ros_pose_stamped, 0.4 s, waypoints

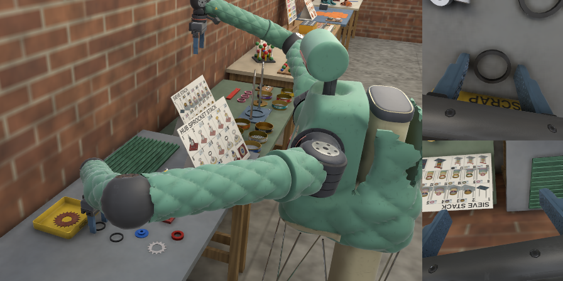R 609 -591 1261, 0 0 -100, 0 100 0, 110. L 760 217 832, 0 0 -100, 17 99 0, 57. Base. Camera 188 1299 1738, 16 -88 -44, -98 -20 4
right_pose: {position: {x: 0.6087, y: -0.5906, z: 1.2606}, orientation: {x: 0.000, y: -1.000, z: 0.000, w: 0.001}}
right_gripper: {position: 0.1100}
left_pose: {position: {x: 0.7603, y: 0.2172, z: 0.8320}, orientation: {x: -0.084, y: -0.996, z: 0.000, w: 0.001}}
left_gripper: {position: 0.0568}
base: {forward: 0.0000, left: 0.0000, turn_left: 0.000}

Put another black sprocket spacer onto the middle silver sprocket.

right_pose: {position: {x: 0.6089, y: -0.5908, z: 1.2604}, orientation: {x: 0.000, y: -1.000, z: 0.000, w: 0.001}}
left_pose: {position: {x: 0.7604, y: 0.2172, z: 0.8319}, orientation: {x: -0.084, y: -0.996, z: 0.000, w: 0.001}}
left_gripper: {position: 0.0348}
